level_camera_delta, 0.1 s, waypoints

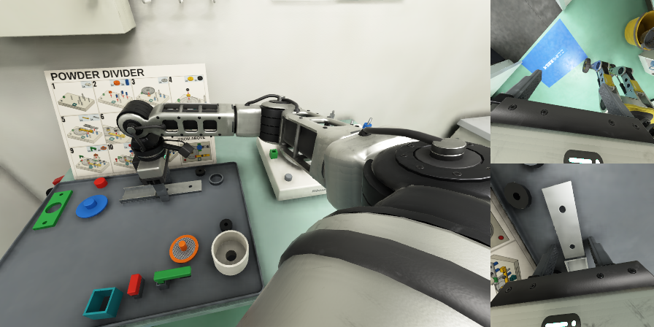R -217 402 349, 0 100 0, 18 0 -98, 58. L -428 225 -287, 0 100 0, 68 0 73, 110. Base. Head -47 42. Camera 422, 0 67 74, 100 0 0

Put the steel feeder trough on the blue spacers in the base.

R500502500501501500500 L500500499500500500500 B500500500 E501500
